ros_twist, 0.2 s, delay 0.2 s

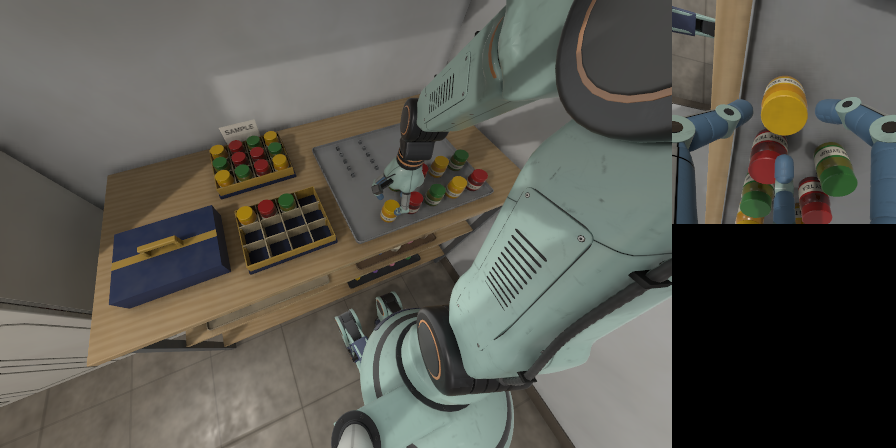R 307 -106 913, -1 0 -100, 96 -27 -1, 58, tips 0 -37 146, 32 18 146, -32 19 146. Base. Camera 36 185 1433, 44 -19 -88, -39 -92 0

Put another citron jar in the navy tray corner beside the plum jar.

twist: {linear: {x: 0.001, y: -0.003, z: -0.032}, angular: {x: 0.01, y: 0.02, z: 0.00}}
gripper: {position: 0.050}
thumb: {thumb_x: 0.000, thumb_y: 0.022, thumb_z: 0.000}
index: {index_x: -0.020, index_y: -0.011, index_z: 0.000}
middle: {middle_x: 0.021, middle_y: -0.015, middle_z: 0.000}
cmd_vel: {linear: {x: 0.000, y: 0.000}, angular: {z: 0.00}}
